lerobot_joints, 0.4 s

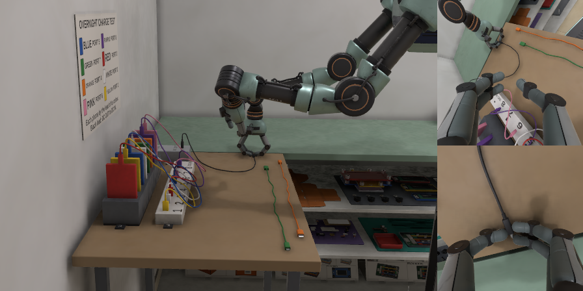R joints 34 -2 41 -2 -74 4, 571 -214 859, 0 0 -100, 100 -4 0, 7, tips 0 -13 129, 12 11 130, -12 12 130. L joints 27 5 72 51 -95 -49, 575 112 1047, 5 -72 -69, -58 54 -61, 20, tips 0 19 146, 12 -17 147, -12 -18 146. Torso joints 909. Base. Camera 301 1529 1398, 22 -94 -27, -97 -23 1
{"right_j1.pos": 33.5, "right_j2.pos": -2.4, "right_j3.pos": 41.0, "right_j4.pos": -2.3, "right_j5.pos": -74.3, "right_j6.pos": 4.4, "right_grip.pos": 5, "right_thumb_x.pos": 0.0, "right_thumb_y.pos": -12.5, "right_thumb_z.pos": 128.9, "right_index_x.pos": 11.5, "right_index_y.pos": 11.2, "right_index_z.pos": 130.0, "right_middle_x.pos": -11.5, "right_middle_y.pos": 11.6, "right_middle_z.pos": 130.1, "left_j1.pos": 27.5, "left_j2.pos": 5.5, "left_j3.pos": 71.9, "left_j4.pos": 51.2, "left_j5.pos": -94.7, "left_j6.pos": -49.0, "left_grip.pos": 16, "left_thumb_x.pos": 0.0, "left_thumb_y.pos": 19.1, "left_thumb_z.pos": 145.6, "left_index_x.pos": 11.5, "left_index_y.pos": -17.5, "left_index_z.pos": 146.8, "left_middle_x.pos": -11.5, "left_middle_y.pos": -18.1, "left_middle_z.pos": 146.5, "t1.pos": 908.5, "forward.pos": 0.0, "left.pos": 0.0, "turn_left.pos": 0.0}

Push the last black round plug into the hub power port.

{"right_j1.pos": 33.5, "right_j2.pos": -2.4, "right_j3.pos": 40.8, "right_j4.pos": -2.3, "right_j5.pos": -74.2, "right_j6.pos": 4.4, "right_grip.pos": 3, "right_thumb_x.pos": 0.0, "right_thumb_y.pos": -10.4, "right_thumb_z.pos": 127.4, "right_index_x.pos": 11.5, "right_index_y.pos": 8.9, "right_index_z.pos": 129.5, "right_middle_x.pos": -11.5, "right_middle_y.pos": 8.4, "right_middle_z.pos": 129.5, "left_j1.pos": 27.5, "left_j2.pos": 5.5, "left_j3.pos": 71.9, "left_j4.pos": 51.2, "left_j5.pos": -94.7, "left_j6.pos": -49.0, "left_grip.pos": 16, "left_thumb_x.pos": 0.0, "left_thumb_y.pos": 19.4, "left_thumb_z.pos": 145.7, "left_index_x.pos": 11.5, "left_index_y.pos": -17.8, "left_index_z.pos": 146.9, "left_middle_x.pos": -11.5, "left_middle_y.pos": -18.4, "left_middle_z.pos": 146.6, "t1.pos": 908.4, "forward.pos": 0.0, "left.pos": 0.0, "turn_left.pos": 0.0}
